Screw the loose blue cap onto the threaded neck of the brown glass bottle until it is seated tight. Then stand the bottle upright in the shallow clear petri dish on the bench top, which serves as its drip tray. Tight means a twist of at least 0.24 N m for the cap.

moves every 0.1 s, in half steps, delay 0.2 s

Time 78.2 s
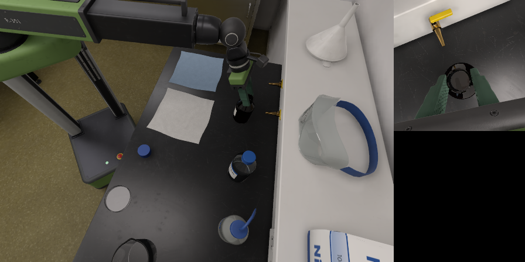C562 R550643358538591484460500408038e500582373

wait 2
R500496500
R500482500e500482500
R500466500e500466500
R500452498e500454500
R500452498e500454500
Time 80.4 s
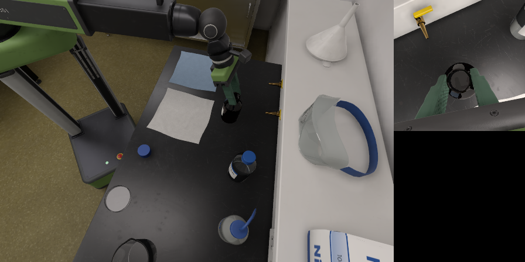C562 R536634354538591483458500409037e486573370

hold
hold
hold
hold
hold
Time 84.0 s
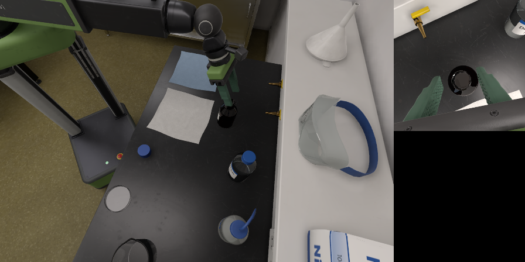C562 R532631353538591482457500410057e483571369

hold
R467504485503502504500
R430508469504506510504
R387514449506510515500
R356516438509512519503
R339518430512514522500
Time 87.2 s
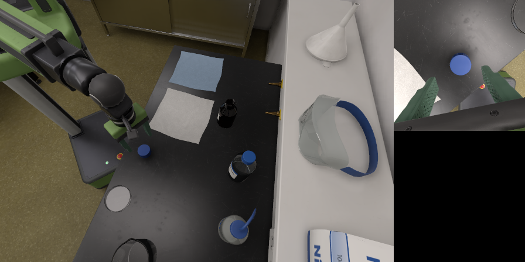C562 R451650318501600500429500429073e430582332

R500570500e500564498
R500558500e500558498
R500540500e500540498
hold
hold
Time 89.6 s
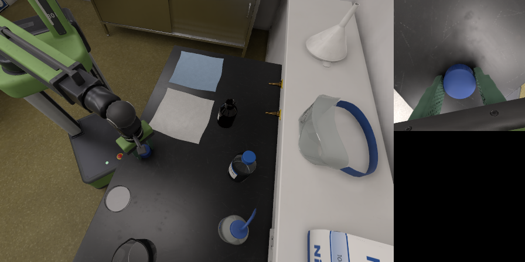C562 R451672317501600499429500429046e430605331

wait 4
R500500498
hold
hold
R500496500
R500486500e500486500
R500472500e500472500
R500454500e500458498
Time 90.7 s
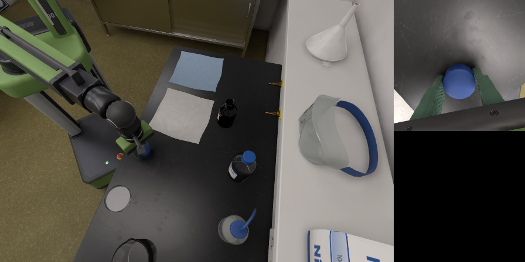C562 R451672317501600499429500429046e430605331

R500436500e500446498
R500426500e500440498
R500422500e500438500
R500422500e500436500
R500424500e500436500
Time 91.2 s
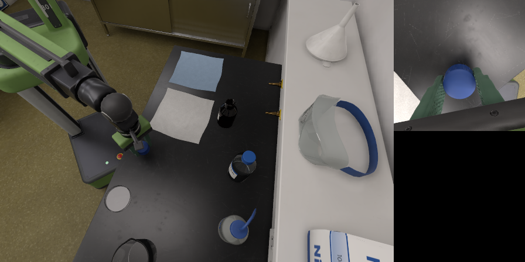C562 R451663317501600499429500429046e430597331

R500424500e500436498
R500422500e500436498
R500424500e500436498
R500422500e500436498
R500428500e500436498
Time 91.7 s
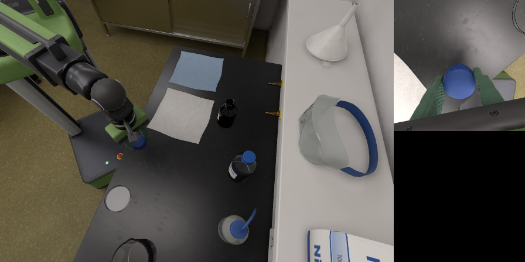C562 R451652317501600499429500429046e430585331

R500438500e500438498
R500456500e500456498
hold
hold
hold
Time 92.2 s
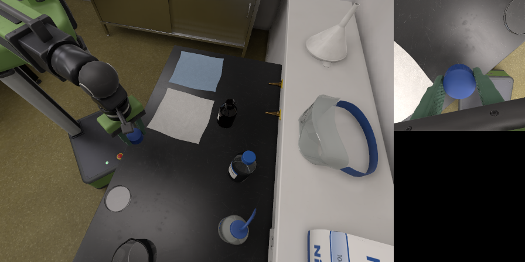C562 R451639317501600499429500429046e430573331

hold
R528500512502496498500
R559500525501490496500
R598500543501486494500
R622500554501482492500
R639498561502480489500
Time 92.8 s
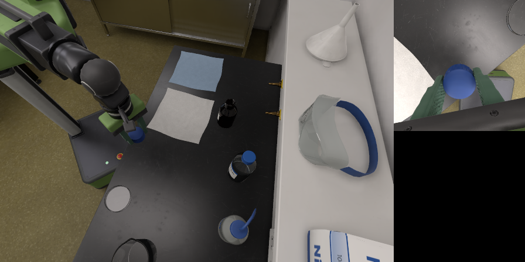C562 R454639318501600500430501428046e432572332

R645498562502480488500
R648498564504480487500
R646498566504482487500
R646496566504484487500
R648496566504484487500
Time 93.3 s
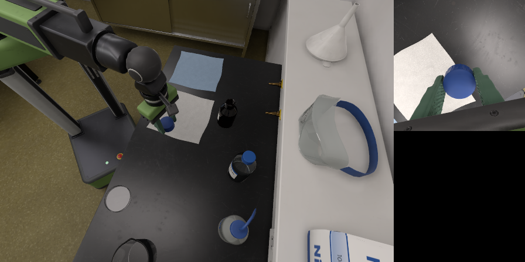C562 R479638329507600501440505420046e452572339

R648496566504484489500
R644496562504484489500
R626496555504488489500
R600496545503490491500
R565496528
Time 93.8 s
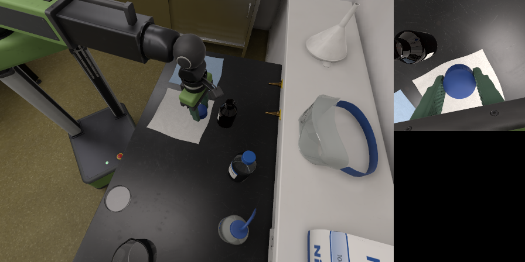C562 R507638342513599505450511414046e475572347

R535498515
hold
hold
hold
R520502509500498502500
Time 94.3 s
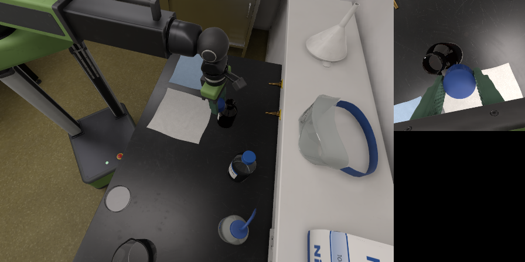C562 R521637348516598506454513412046e486571350

R539502516498496502500
R557502525498494502500
R563502526498494502500
R552500522498494500500
R537500516
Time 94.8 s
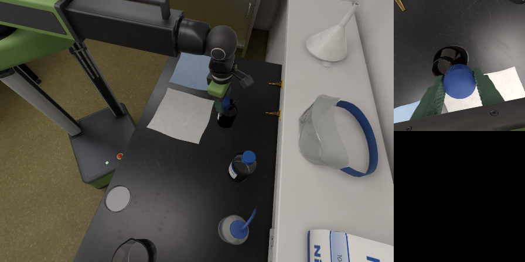C562 R526638350515599506456512411046e491572352

R522500511
R513500506500498500500
R509500503498498502500
R506502501499498504500
R504502501497498507500
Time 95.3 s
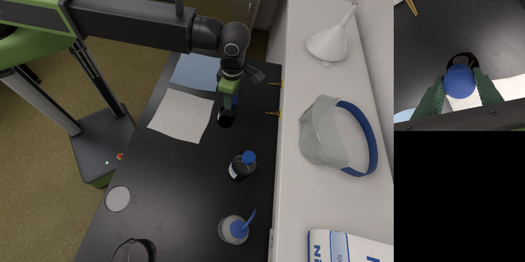C562 R532638353514599506458512410046e498572355

R502502502497498507500
R500502500497498507500
R500502500497498507500
R502502500495498509500
R502502500496498511500
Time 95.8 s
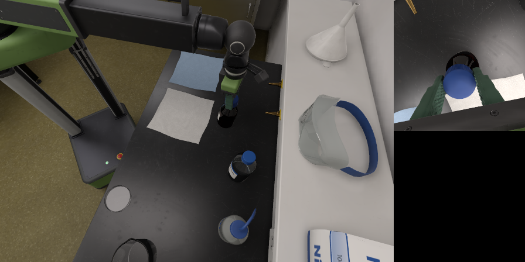C562 R533638353510599504459508409046e501572356

R500502498494498513500
R495502497494498513500
R496500499496498511500
hold
hold
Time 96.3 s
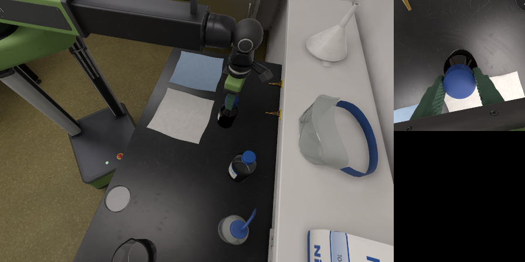C562 R533639353503600501459502409046e506572357

hold
hold
R500504500
R500514500e500514500
R500524500e500524500
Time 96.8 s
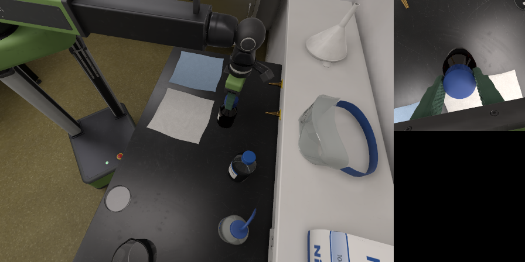C562 R532639353501600500460501408046e507572358

R500526498e500526500
hold
hold
R502504498
hold
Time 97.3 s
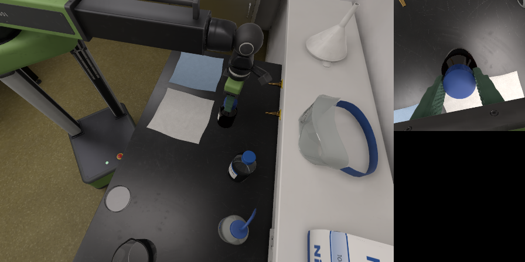C562 R532642353501600500460500408046e507575358

hold
R504504497500548500500
R506504497500596500500
R503504495500636500500
R503504495500652500500
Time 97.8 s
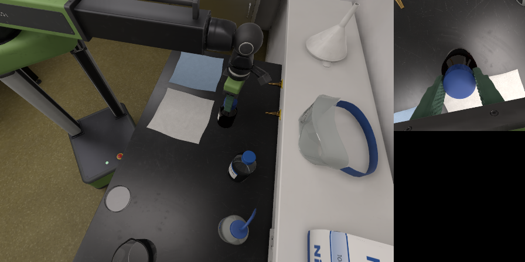C562 R532642353501600500451500413046e508575358

R503504495500660500500
R501504496500662500500
R501504496500662500500
R502502498500662500500
R502502498500662500500
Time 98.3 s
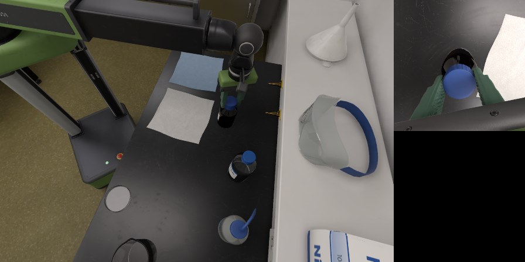C562 R532642353500600500400500494046e508575358

R502502498500664500500
R500502498500664500500
R500502498500664500500
R500502498500662500500
R500502500500662500500
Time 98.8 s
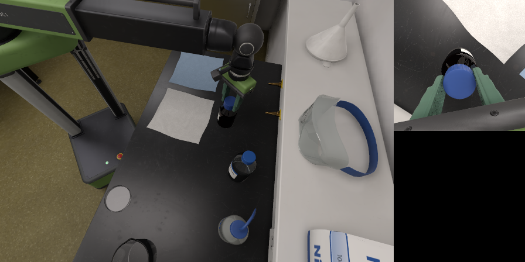C562 R532642353500600500447500585046e508575358

R500502500500662502500
R500500500500654502500
R500500500500616500500
hold
hold
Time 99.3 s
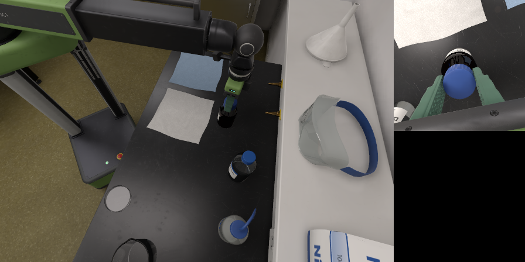C562 R532642353500600500546500589046e508575358

hold
hold
hold
R500500498500502502511
hold
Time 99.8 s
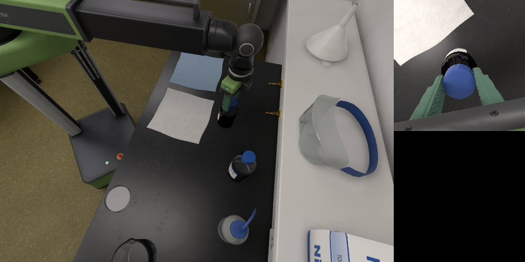C562 R532642353500600500563500577046e508575358

hold
hold
R500500500500492500500
R500500500500456500500
R500500500500414500500
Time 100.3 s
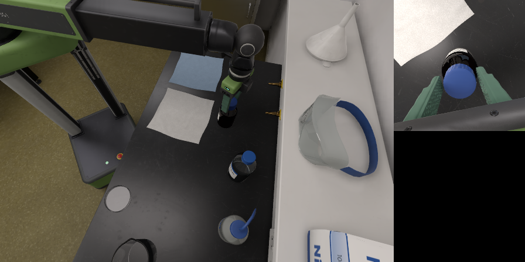C562 R532643353499600500564500577057e508575358

R500500500500378500500
R500500500500362500500
R502500500500354500500
R502500500500352500500
R502500500500352500500
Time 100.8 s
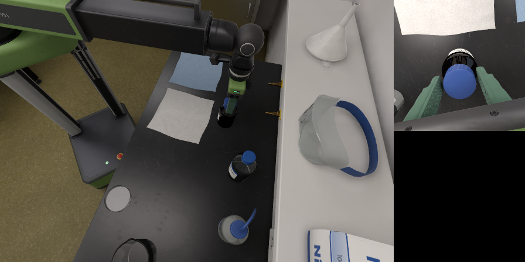C562 R532643353499600500507500600057e508575358

R500500500500352500500
R500500500500352500500
R500500500500350500500
R502500500500350500500
R502500500500356500500
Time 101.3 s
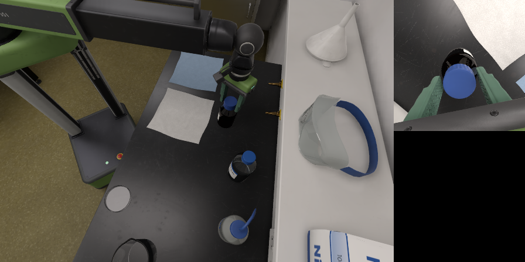C562 R532643353500600499427500568057e508575359

R500500500500384500500
R500500500500418500474
R500500498500452500500
hold
R500500500
